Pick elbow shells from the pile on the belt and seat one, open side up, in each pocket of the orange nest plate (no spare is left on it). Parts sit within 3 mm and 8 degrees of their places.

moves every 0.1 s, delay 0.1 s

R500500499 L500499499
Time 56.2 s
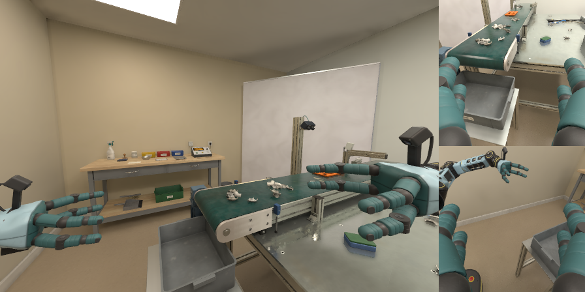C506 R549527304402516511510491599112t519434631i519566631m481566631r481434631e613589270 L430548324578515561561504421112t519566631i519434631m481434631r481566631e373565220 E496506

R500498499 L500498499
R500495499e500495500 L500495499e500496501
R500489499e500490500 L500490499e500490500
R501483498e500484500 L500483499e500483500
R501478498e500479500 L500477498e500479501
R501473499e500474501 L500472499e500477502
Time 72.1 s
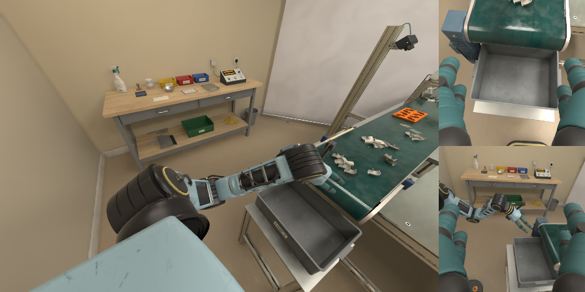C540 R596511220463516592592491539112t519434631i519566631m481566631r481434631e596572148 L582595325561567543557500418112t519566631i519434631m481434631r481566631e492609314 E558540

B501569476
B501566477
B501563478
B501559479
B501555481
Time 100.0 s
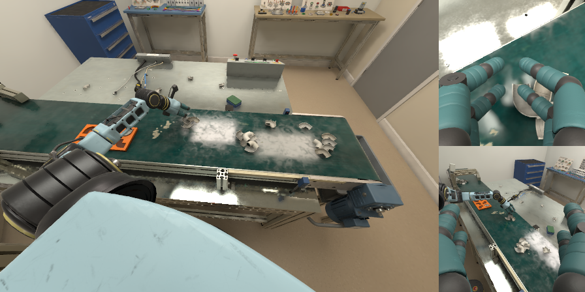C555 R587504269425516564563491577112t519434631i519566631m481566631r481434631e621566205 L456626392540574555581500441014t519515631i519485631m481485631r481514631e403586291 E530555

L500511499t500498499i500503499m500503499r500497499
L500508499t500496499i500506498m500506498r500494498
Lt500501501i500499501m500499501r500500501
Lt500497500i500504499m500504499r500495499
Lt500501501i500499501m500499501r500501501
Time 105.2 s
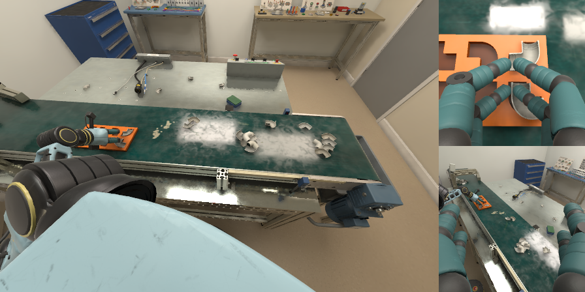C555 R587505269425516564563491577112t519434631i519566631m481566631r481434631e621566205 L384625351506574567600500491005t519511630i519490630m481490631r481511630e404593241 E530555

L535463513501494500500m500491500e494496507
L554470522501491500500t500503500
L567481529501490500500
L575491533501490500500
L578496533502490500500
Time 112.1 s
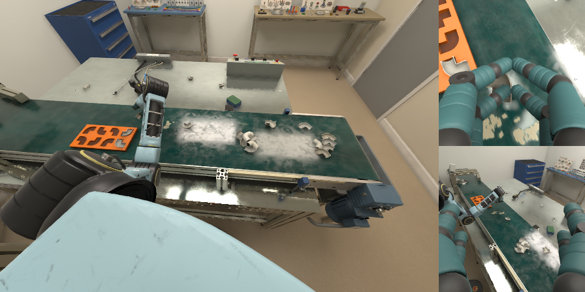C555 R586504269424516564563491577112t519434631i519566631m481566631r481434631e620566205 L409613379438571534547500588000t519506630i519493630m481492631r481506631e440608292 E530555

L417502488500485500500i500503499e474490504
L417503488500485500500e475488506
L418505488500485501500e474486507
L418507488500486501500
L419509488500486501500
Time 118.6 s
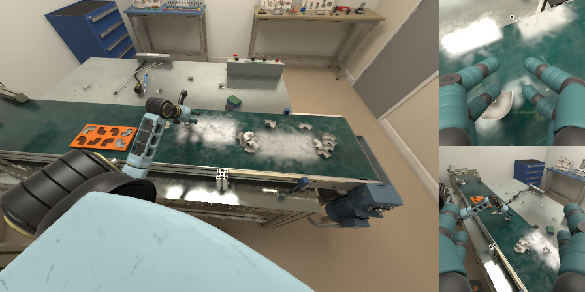C555 R587504269425516564563491577112t519434631i519566631m481566631r481434631e620566205 L469621377534572561587500451026t519521631i519479631m481479631r481521631e428611276 E530555

hold
hold
hold
L499500500
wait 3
L499504499500502500500t500495500i500505500m500505500r500496500
L498510498500504500500
L498515497500506500500t500495500i500505500m500505500r500496500
L498517496500506500500t500495500i500505500m500506500r500496500
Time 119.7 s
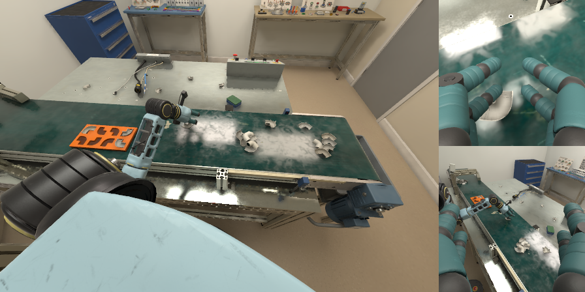C555 R587504269425516564563491577112t519434631i519566631m481566631r481434631e620566205 L469623377536572560586500449020t519518631i519482631m481482631r481519631e428611276 E530555

L499516497t500496500i500504500r500496500
L499514497r500496500
L499511498500501500500t500497499i500504499m500504499r500496499
L499508499t500499500i500501500m500501500r500498500
hold
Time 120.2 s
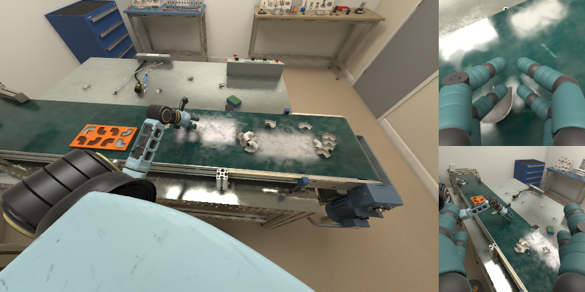C555 R587504269425516564563491577112t519434631i519566631m481566631r481434631e620566205 L469629376539572558583500444010t519513631i519487631m481487631r481514631e427611273 E530555

L499502499m500499500
hold
hold
hold
Lt500495500i500505500m500504500r500496500
hold
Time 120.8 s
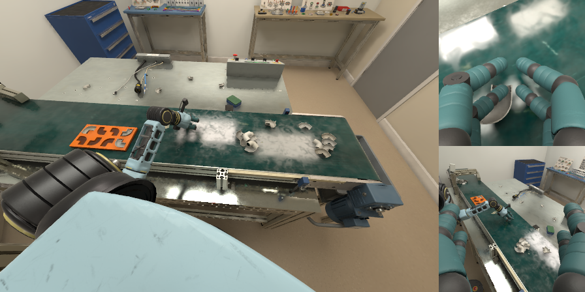C555 R587504269425516564563491577112t519434631i519566631m481566631r481434631e620566205 L469630376539572558583500444008t519512631i519488631m481488631r481512631e427611273 E530555

Lt500495500i500505500m500504500r500496500
Lt500495500i500505500m500505500r500496500
L500498500i500504500r500496500
L500488499t500499500i500502500m500501500r500500501
L499477499500499500500t500497498i500506497m500505498r500496498
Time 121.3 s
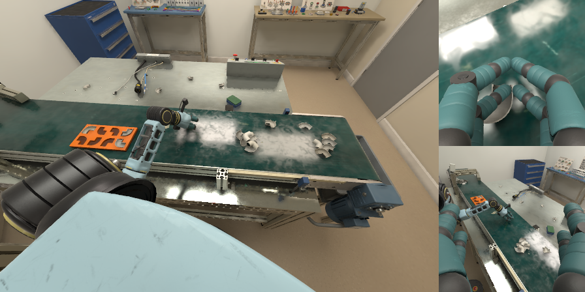C555 R587504269425516564563491577112t519434631i519566631m481566631r481434631e620566205 L469630376539572558583500444000t519506632i519492632m481492631r481508631e427611273 E530555

L493466499501494500500
L484462497500488500500t500495498i500507497m500506498r500494498
L465463494500479500500
L445469492500472500500r500495498
L428479489500466500500m500505498e496501482
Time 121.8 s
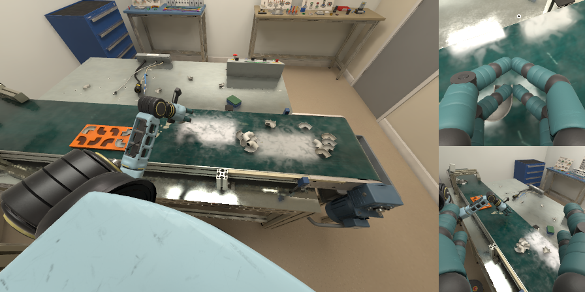C555 R587504269424516564563491577112t519434631i519566631m481566631r481434631e620566205 L461616375529572563591500458000t519505631i519493631m481493631r481508631e427610274 E530555

L419489488500464500500e497502479
L415496487500463500500r500495498e499502480
L414499487500462501500i500506497e501502485
L413500486500462501500
L413500486500462501500t500497498
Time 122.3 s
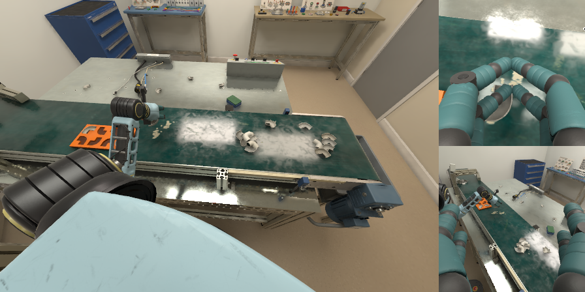C555 R587504269424516564563491577112t519434631i519566631m481566631r481434631e621566205 L427612371495572570600499508000t519505631i519493631m481493631r481507631e426611267 E530555

L413500485500462501500i500505498
L413501485499462501500e498499509
L414502485499461501500e495497514
L414502485500461501500e492495519
L414504485500462501500t500497499e491493522
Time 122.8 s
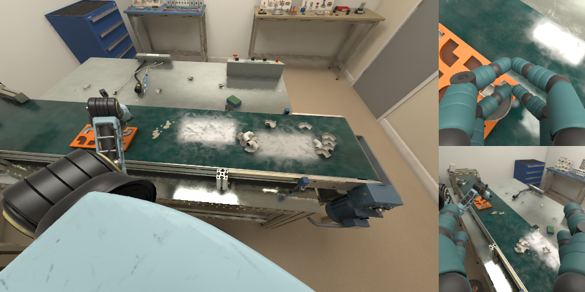C555 R587504269425516564563491577112t519434631i519566631m481566631r481434631e620566205 L394613366463572559585499553000t519506631i519493631m481493631r481507631e426611268 E530555

L414505485500462501500e489490526
L415508485500462501500e487486529
L416509485500462501500e484482532
L421510486500465502500i500504498e482479533
L429510487499468502500t500498499e481476532
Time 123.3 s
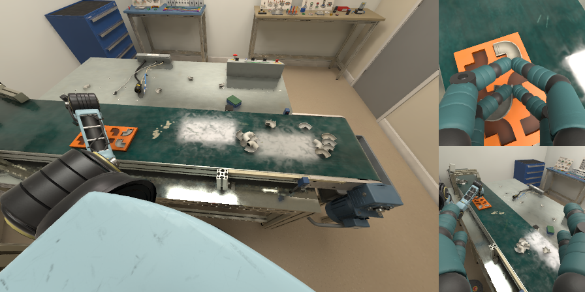C555 R587504269425516564563491577112t519434631i519566631m481566631r481434631e621566205 L354616359437572528540499592000t519506631i519493631m481493631r481507631e421607279 E530555

L444508489500475501500
L459506491500481501500
L477503494500489501500
hold
L497499498
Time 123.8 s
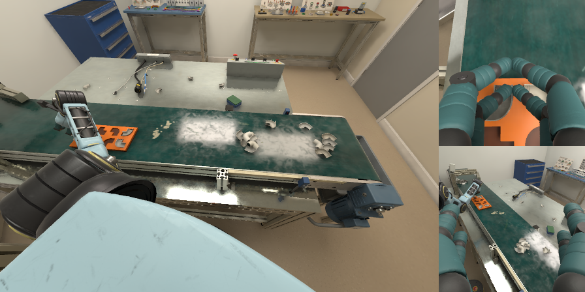C555 R587504269425516564563491577112t519434631i519566631m481566631r481434631e621566205 L335619355431572507510500599000t519506631i519493631m481493631r481507631e415598289 E530555

hold
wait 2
L500504499
L500508498
L501512498
L501514498
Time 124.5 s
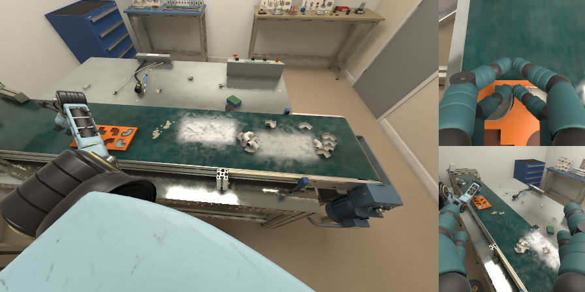C555 R587504269425516564563491577112t519434631i519566631m481566631r481434631e621566205 L334620355431572506510500600000t519506631i519493631m481493631r481507631e415598290 E530555

L501514499
L500512499i500503498
L500510499
L500508499
hold
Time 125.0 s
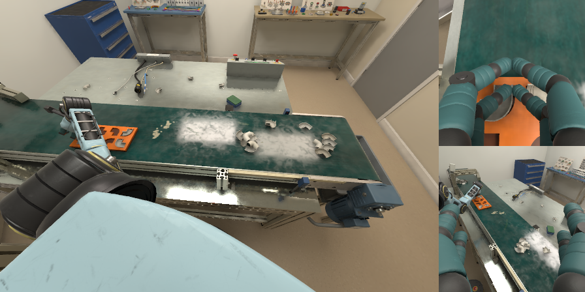C555 R587504269425516564563491577112t519434631i519566631m481566631r481434631e621566205 L334626355431572506510500600000t519506631i519493631m481493631r481507631e416599289 E530555

hold
hold
hold
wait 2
L501499498
hold
